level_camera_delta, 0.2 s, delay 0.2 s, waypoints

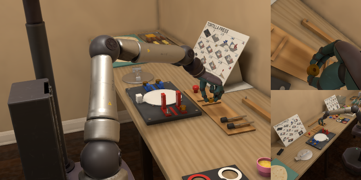R 271 599 1286, 1 100 0, 99 -1 17, 20, tips 15 30 124, 24 65 126, 7 64 125, -10 42 56, -22 42 51. Base. Camera 682, -3 39 92, 100 7 0

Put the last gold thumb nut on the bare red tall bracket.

R391489499500442501485t501510497i500494498m500496498r499501499l500499501 B500500500
